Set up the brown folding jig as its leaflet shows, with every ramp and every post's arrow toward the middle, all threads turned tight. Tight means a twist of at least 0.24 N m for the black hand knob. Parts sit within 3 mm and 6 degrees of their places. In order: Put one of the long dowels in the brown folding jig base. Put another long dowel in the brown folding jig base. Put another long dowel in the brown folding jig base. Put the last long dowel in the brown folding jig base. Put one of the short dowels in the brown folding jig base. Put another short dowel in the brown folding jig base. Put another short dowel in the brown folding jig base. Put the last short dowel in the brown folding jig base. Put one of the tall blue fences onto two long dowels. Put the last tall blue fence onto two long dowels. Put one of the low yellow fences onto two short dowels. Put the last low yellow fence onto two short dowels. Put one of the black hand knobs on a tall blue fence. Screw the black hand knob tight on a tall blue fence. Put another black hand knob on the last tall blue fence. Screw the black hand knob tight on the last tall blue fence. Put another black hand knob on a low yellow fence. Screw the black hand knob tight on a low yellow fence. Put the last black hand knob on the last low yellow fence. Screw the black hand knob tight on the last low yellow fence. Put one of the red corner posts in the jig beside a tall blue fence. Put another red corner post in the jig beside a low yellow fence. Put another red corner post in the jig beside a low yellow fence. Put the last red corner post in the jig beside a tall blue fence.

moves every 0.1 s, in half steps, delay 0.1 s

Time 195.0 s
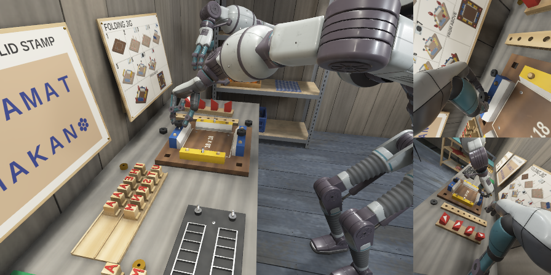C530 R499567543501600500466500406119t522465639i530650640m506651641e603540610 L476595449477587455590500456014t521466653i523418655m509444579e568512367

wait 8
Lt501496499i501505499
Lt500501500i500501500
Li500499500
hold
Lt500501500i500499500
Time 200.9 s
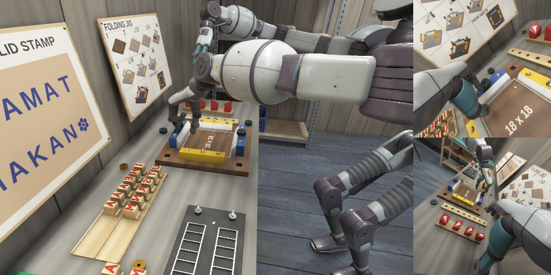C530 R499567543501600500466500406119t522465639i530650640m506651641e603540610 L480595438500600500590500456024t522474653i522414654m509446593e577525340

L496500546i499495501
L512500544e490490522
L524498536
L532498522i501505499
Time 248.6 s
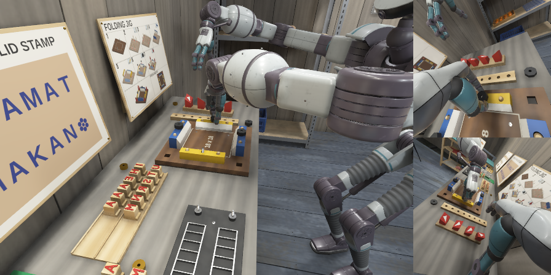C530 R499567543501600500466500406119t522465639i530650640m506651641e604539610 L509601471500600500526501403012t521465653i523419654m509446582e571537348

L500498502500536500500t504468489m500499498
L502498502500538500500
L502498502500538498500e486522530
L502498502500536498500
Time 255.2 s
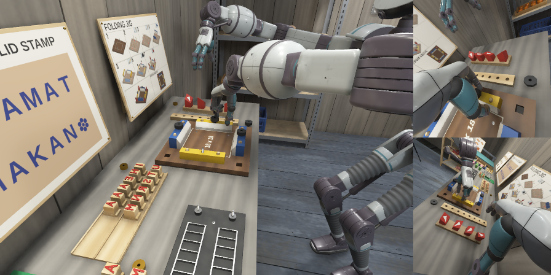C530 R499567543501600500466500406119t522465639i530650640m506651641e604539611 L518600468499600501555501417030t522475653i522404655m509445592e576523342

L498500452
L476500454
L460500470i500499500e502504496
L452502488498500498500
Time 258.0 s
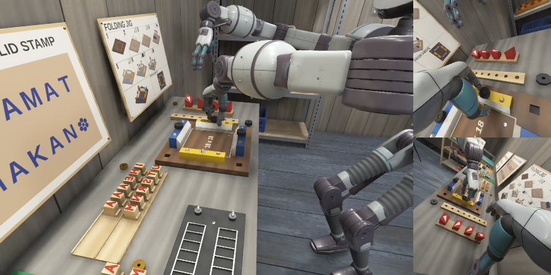C530 R498567543501600500466500406119t522465639i530650640m506651641e604539610 L510600468500600500556500417028t522475653i522407655m509445592e574523346

L538500494i501507500e512490482
L534500480
L530500468i501509499
L520500454i501511499
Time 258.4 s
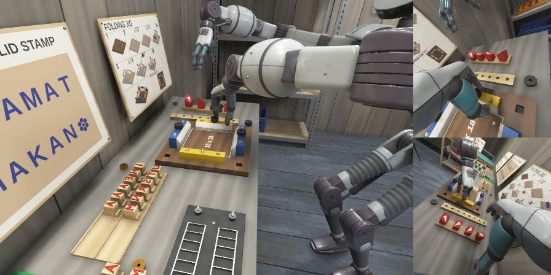C530 R499567544501600500466500406119t522465639i530650640m506651641e604539611 L518600468500600500555500417030t522475653i522403656m509445592e576521343

L496500446i500507499
L472502450i499501500e516510470
L448502472i499497500e498508500
L438502500i500496500e484508522
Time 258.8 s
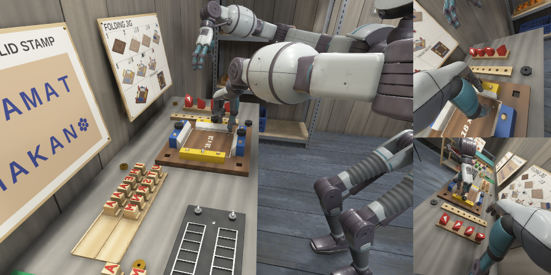C530 R499567543501600500466500406119t522465639i530650640m506651641e603539610 L517600457500600500555500417025t522475653i522414654m509445592e581523335

L448502532i500497500
L466502552
L496504562
L518502558e482486538
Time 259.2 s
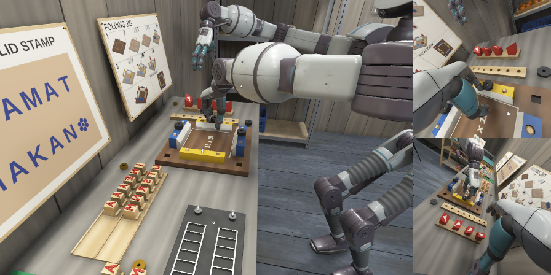C530 R499567543501600500466500406119t522465639i530650640m506651641e604539611 L506600463501600500555500417026t522475653i522410654m509445592e575525343

L520500536
hold
hold
hold
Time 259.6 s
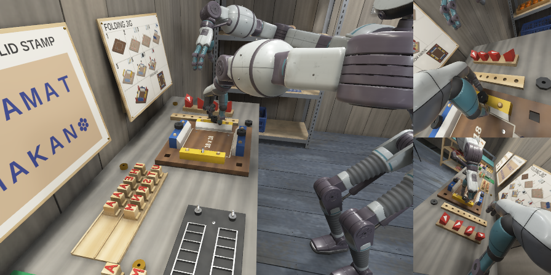C530 R499567543501600500466500406119t522465639i530650640m506651641e603539610 L509601471500600499555499417026t522475653i522410655m509445592e573523349

Lt500497500i500501500
Lt500494500i500504500
hold
Lt499495500i500504500
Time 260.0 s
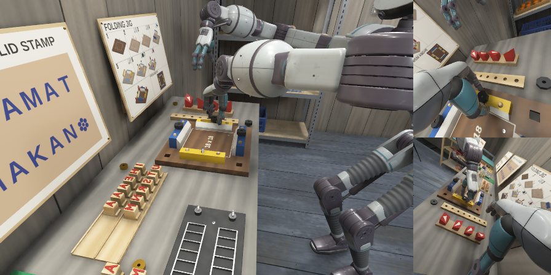C530 R499567543501600500466500406119t522465639i530650640m506651641e603539610 L509601470500600500555500417023t522472653i522411655m509445592e573523349

Lt499496500i500504500
Lt500496500i501504500
Lt500501500i500504500
Lt501493498i501507498
Lt502480494i503518495m500500497
Lt503469490i505528490m500501496
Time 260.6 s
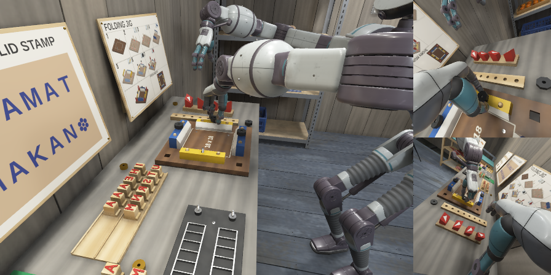C530 R499567543501600500466500406119t522465639i530650640m506651641e603539610 L509601470500600500555500417016t521467653i523417655m509445592e573523349

L500498500500504500500t503469489i505529489m500500496
L500498502500518500500t503469489i505530489m500500496
L500498502502530500500m500500496
L502498500502536500500m500500496
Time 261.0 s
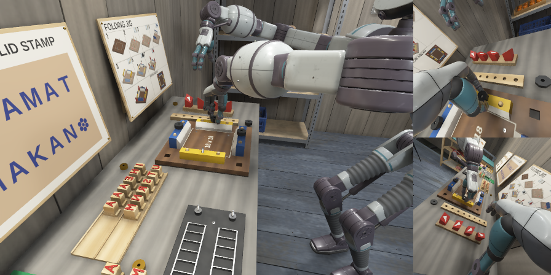C530 R499567543501600500466500406119t522465639i530650640m506651641e603539610 L509601470500600500551500414013t522465653i523418654m509446587e572525348

L502498502500538500500m500500496e492538506
L502498502500538498500
L502498502500538498500m500500496
L502498502500538500500
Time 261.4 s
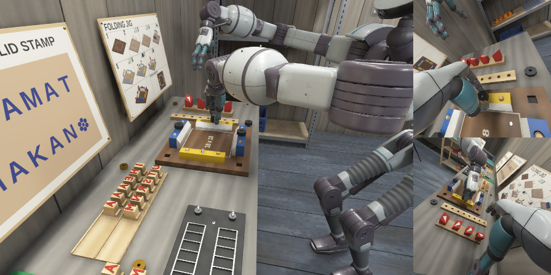C530 R498567543501600500466500406119t522465639i530650640m506651641e604539610 L509601470500600500526500403013t523465653i523418654m509446582e571534349

L504498502500538500500e490530518
L504498502500538498500t500469489m500499499
L504498502500536498500
L504498502500528498500
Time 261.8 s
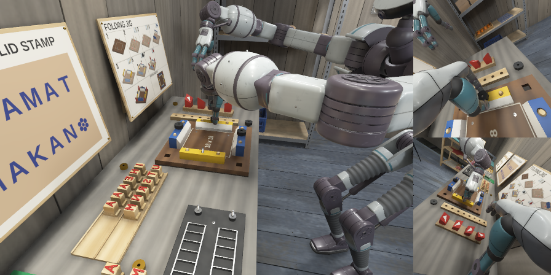C530 R498567543501600500466500406119t522465639i530650640m506651641e604539610 L509601470500600500499500400013t524465653i523418654m509445579e569542352

L506498502500520498500
L506498502500516500500e494500514
L506498502500514500500
L502498500500498500500t498470489
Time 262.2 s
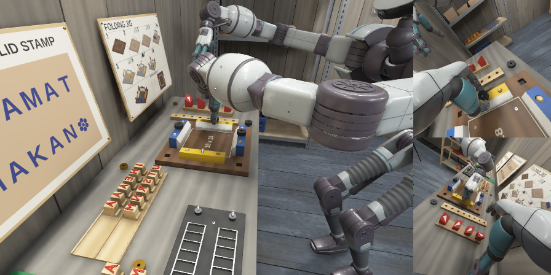C530 R498567543501600500466500406119t522465639i530650640m506651641e604539610 L508601471500600501484501401013t525465653i523417654m509445579e567544356

hold
hold
hold
hold
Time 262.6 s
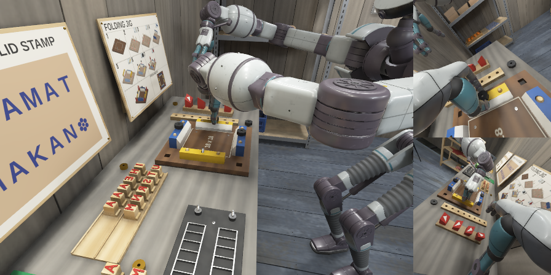C530 R499567543501600500466500406119t522465639i530650640m506651641e604539611 L508601471500600501485501401013t525465653i523417654m509445579e568544355

Lt497475492i504525492
Lt499491498i502510498
Lt500501500i500499500
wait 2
Lt500500499i500500499
L500500500t500502500i500498500
Lt499507500i499494500m500501503
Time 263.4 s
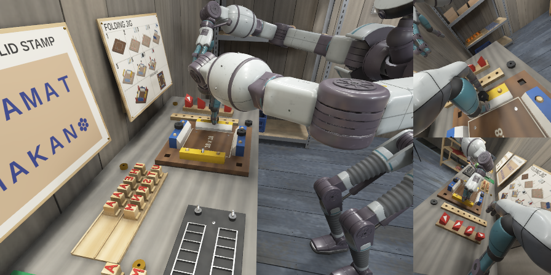C530 R499567543501600500466500406119t522465639i530650640m506651641e604539611 L509601471500600501485501401017t525468653i523415654m509445579e568544355

Lt497508500i499493500m500500507
Lt497505500i499496500m500500507
L500498500i500500501m499500508
L500482500i500501500m499500507
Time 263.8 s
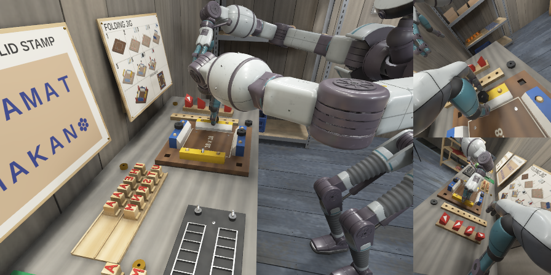C530 R499567543501600500466500406119t522465639i530650640m506651641e604539610 L509601471500600501485501401028t522475653i522408654m509445586e568544355

L500464500m500500505
L500458500i500501500
L500468500
L500484500m500500501
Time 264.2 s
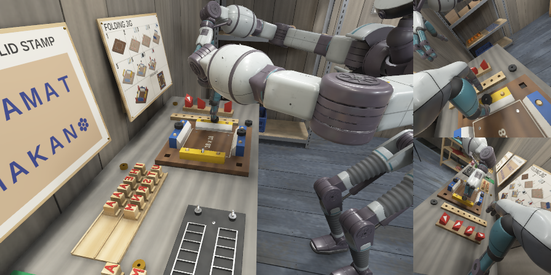C530 R499567543501600500466500406119t522465639i530650640m506651641e604539610 L509594471500600501485501401027t522475653i522409655m509445592e568542355

L500494500
hold
hold
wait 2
Le500492500
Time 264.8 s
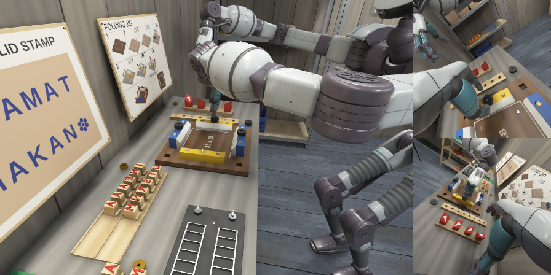C530 R499567543501600500466500406119t522465639i530650640m506651641e604539610 L509592471500600501485501401027t522475653i522410655m509446593e568541355

Le500474502
hold
L500500500e500484502
Le500494500
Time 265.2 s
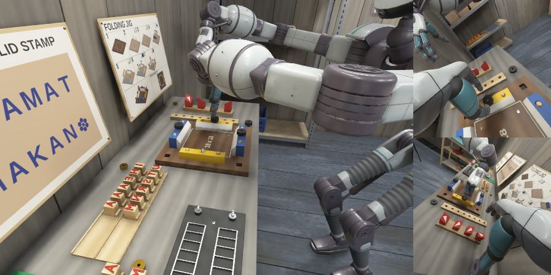C530 R499567543501600500466500406119t522465639i530650640m506651641e604539610 L509592471500600501485501401027t522475653i522410655m509446593e568537356

hold
hold
hold
hold
L522492510500494500500
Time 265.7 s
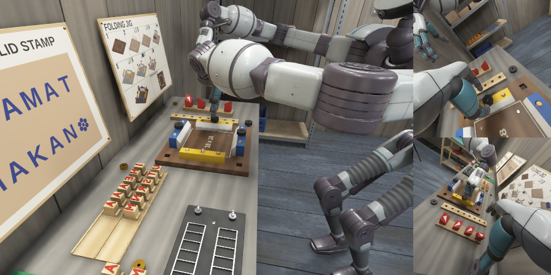C530 R499567543501600500466500406119t522465639i530650640m506651641e604539610 L509592471500600501485501401027t522475653i522410655m509446593e568537356

L546484520500484500500
L572484530500472500500e518448472
L590492538500462500500e522432472
L592498538500456500500e524420480
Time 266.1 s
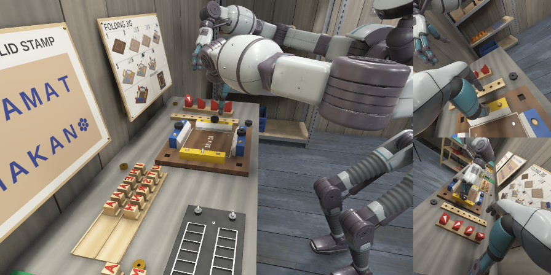C530 R498567543501600500466500406119t522465639i530650640m506651641e604539610 L518590475500600500497500400027t522475653i522410655m509446593e570531352

L588502536500456500500e522410496
L578510534502458500500e520404512
L572522532502462500500
L566532528500466500500e502456528
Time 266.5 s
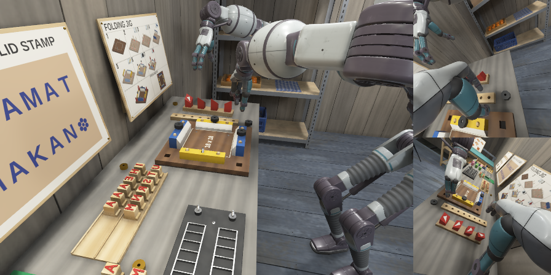C530 R499567543501600500466500406119t522465639i530650640m506651641e604539610 L537591482500600500529500404027t522475653i522410655m509446593e575511351

L548546520500470500500e488510520
L530556514502476500500
L514550506502484500500
L504536502500492500500
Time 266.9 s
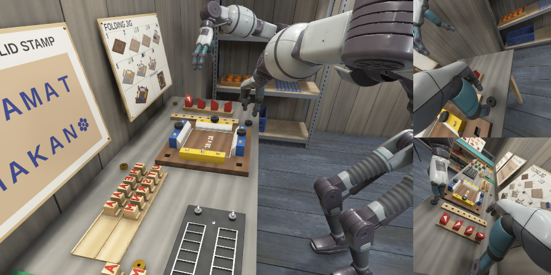C530 R499567543501600500466500406119t522465639i530650640m506651641e604539611 L548600487500600500549500413027t522475653i522410655m509446593e573509356

L500518500
L500506500
hold
L500500500
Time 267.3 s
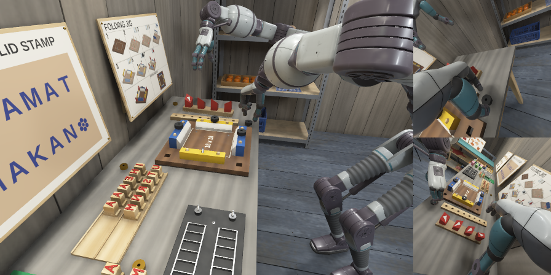C530 R499567543501600500466500406119t522465639i530650640m506651641e604539610 L548605487500600500552500415027t522475653i522410655m509446593e572513356

hold
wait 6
L498516498500498500500
L498534498e494518502
L498536500500498500500
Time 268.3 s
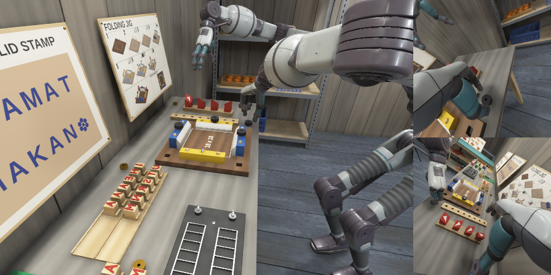C530 R499567543501600500466500406119t522465639i530650640m506651641e604539610 L548606487500600500553500415027t522475653i522410655m509446593e571514356

L498524500
L498512500
hold
hold
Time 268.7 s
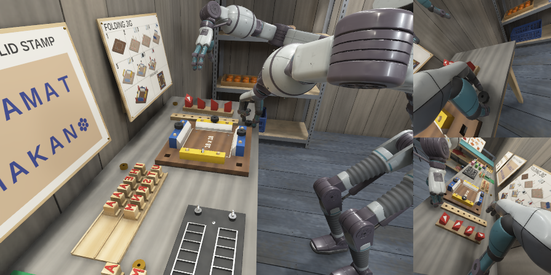C530 R499567543501600500466500406119t522465639i530650640m506651641e603540610 L548612487500600500554500416027t522475653i522410655m509446593e570517357

hold
Lt499499500i500502500
Lt500496500i501506500
Lt500496500
Lt500496500i501506500
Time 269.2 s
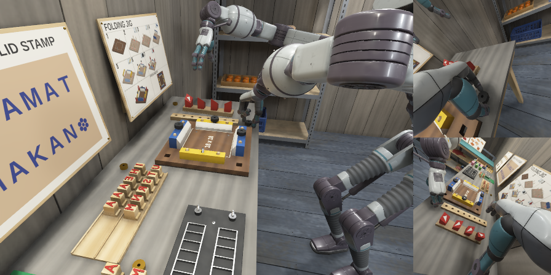C530 R499567543501600500466500406119t522465639i530650640m506651641e603540610 L548612487500600500554500416024t521473653i522412655m509446593e570517357

Lt500497500i501505500
Lt500497500i500505500
Lt500497500i500505500
Lt499500500i500501500
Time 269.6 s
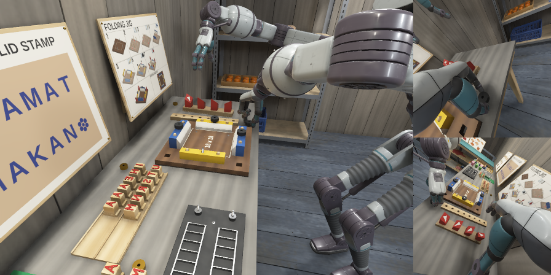C530 R499567543501600500466500406119t522465639i530650640m506651641e603540610 L548612487500600500554500416017t522469653i523419655m509445593e570517357

Lt500496499i501504498m500500499
Lt500493499i501508498m500501496
L500496500t501491498i501509498
L500476498m500500496
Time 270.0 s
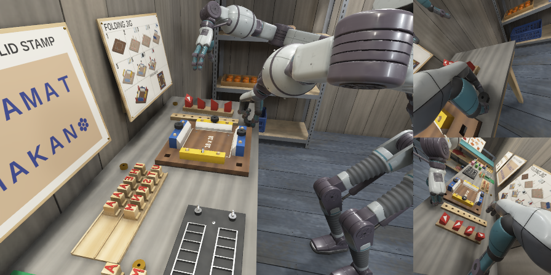C530 R499567543501600500466500406119t522465639i530650640m506651641e603540610 L548612487500600500554500416015t521469653i523420655m509446590e570517357

L498450496t501490498i501509498m500500496
L492426488500502500500m500500496e522446486
L484414476500506500500m500500496e532436472
L470422454500506500500e538450456
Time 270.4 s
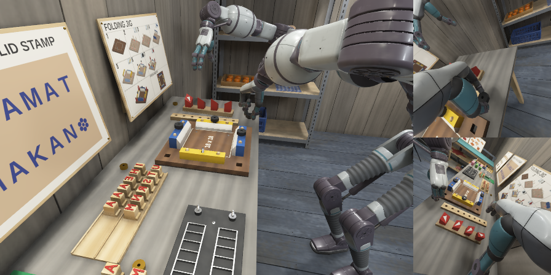C530 R499567543501600500466500406119t522465639i530650640m506651641e603539610 L546600485500600500553501415015t521468653i523421655m509446585e573511355

L458444436500506498500m500500496
L448468422500508498500
L442488416500508500500m500499497
L442498414500508500500e526532442
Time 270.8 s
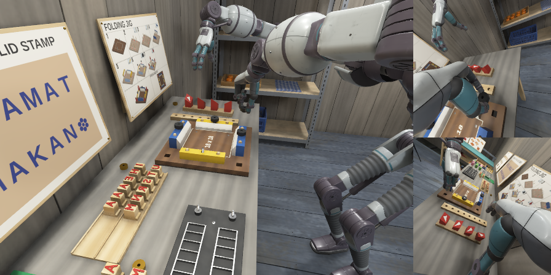C530 R499567543501600500466500406119t522465639i530650640m506651641e604539611 L537589471499600501548501412015t521468653i523421655m509446581e581506343

L444500414498508498500
L444500414498508498500
L442502414500508500500
L442502414500508500500e520540460
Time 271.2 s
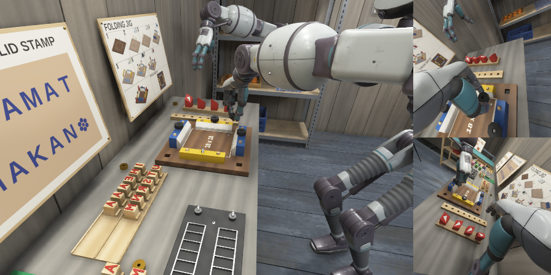C530 R499567543501600500466500406119t522465639i530650640m506651641e604539611 L524589452500600500542501409015t521468653i523421655m509445580e586514331

L444502414498508500500e518532468
L444500416498508500500e516532472
L444502416500508500500e512532476
L444502416500506500500
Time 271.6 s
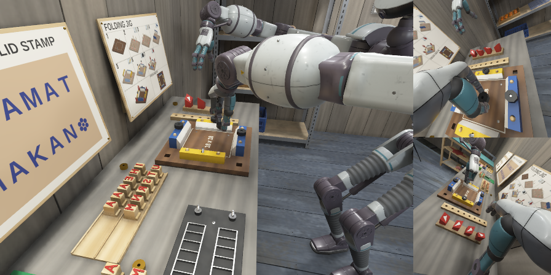C530 R499567543501600500466500406119t522465639i530650640m506651641e604539611 L512589433500600500537501407015t521468653i523421655m509445580e590523323

L446504420498506500500
L454508432498504500500
L462514446500502500500e498516498
L476520466498502500500
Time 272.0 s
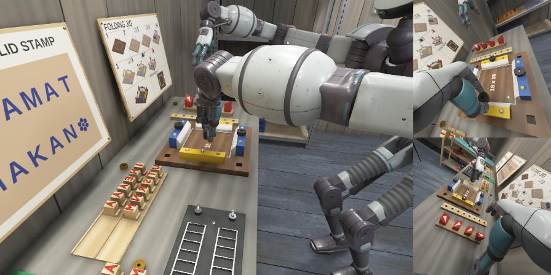C530 R499567543501600500466500406119t522465639i530650640m506651641e604539610 L501591417500600501533501406015t521468653i523421655m509445580e592530319

L488520482
L496510494
hold
hold
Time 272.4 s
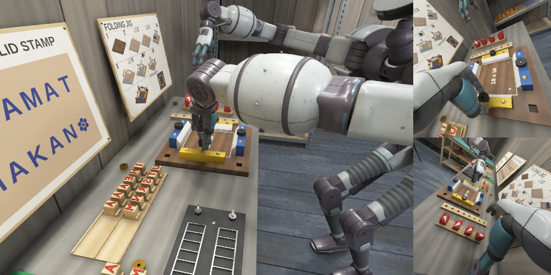C530 R499567543501600500466500406119t522465639i530650640m506651641e603540610 L498594413500600500532500405015t521468653i523421655m509445580e592532319

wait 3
L500500500
hold
hold
L498502502
L496506504
L496508506
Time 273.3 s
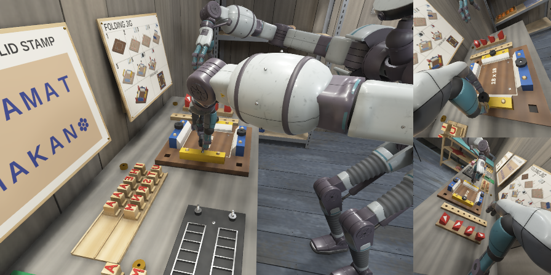C530 R499567543501600500466500406119t522465639i530650640m506651641e603540610 L498594413500600500532500405015t521468653i523421655m509445580e592532319

L498510504
L500510502
L500510500
L500508500
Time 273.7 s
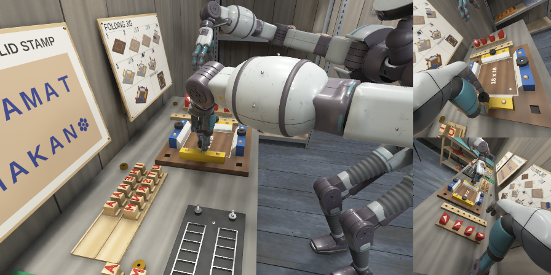C530 R499567543501600500466500406119t522465639i530650640m506651641e603540610 L498596414500600499532500405015t521468653i523421655m509445580e591533320

L500510500
L500510500
L500510500
L500508500
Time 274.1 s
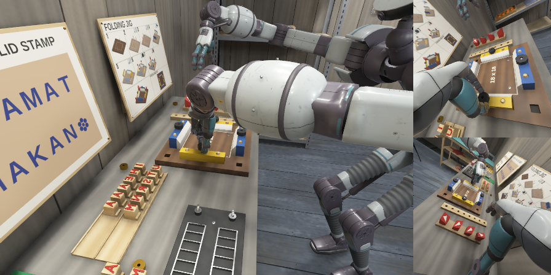C530 R499567543501600500466500406119t522465639i530650640m506651641e603540610 L498598414500600499532500405015t521468653i523421655m509445580e591534320

hold
L500500500
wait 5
Lt501494499i501506499m500500499
Lt500499500i500501500m500500499
Lt500501500i500499500m500500501
Lm500500501
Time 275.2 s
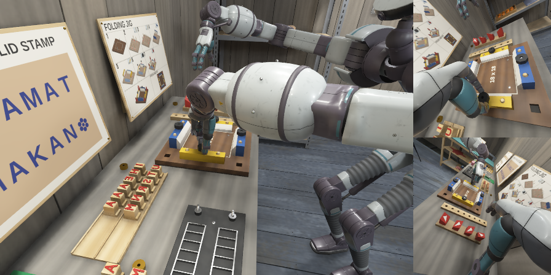C530 R499567543501600500466500406119t522465639i530650640m506651641e603540610 L498599414500600500532500405017t521470653i523419655m509445579e591535320

Lt500501500i500499500
Lt500501500
Lt500504500i499496500
Lt500507500i499491499m500501505
Lt500505500m500501508
Lt500502500m500501509
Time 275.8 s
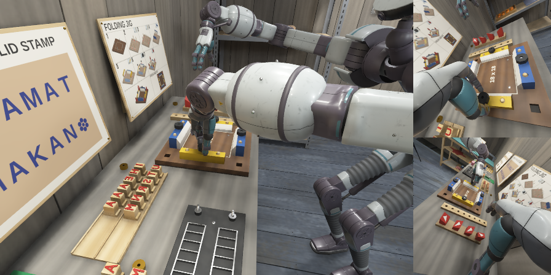C530 R499567543501600500466500406119t522465639i530650640m506651641e603540610 L498599414500600499532500405026t521475653i522413655m509446583e591535320

L506500496t501499500m500500507
L524498482502500500500
L538498470m500499503
L538498468t500499500
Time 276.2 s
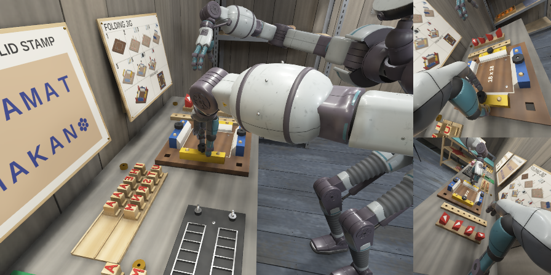C530 R498567543501600500466500406119t522465639i530650640m506651641e603540610 L501599412499600500532500405028t522475653i522408654m509446591e593535318

L530500468i500505500
L520502460i500507500e530498474
L506502452i500508500
L484502454i500506500
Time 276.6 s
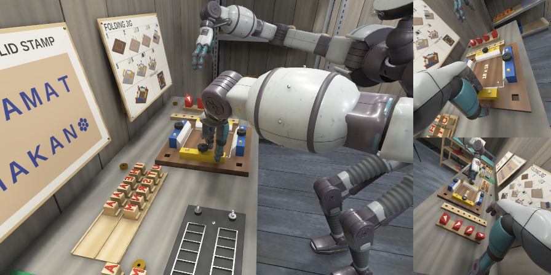C530 R499567543501600500466500406119t522465639i530650640m506651641e603539611 L507599405499600500532501405027t522474653i522408655m509445593e600535311

L464502464
L454502486i500499500
L452502506i500498500e466498530
L464500526i500498500
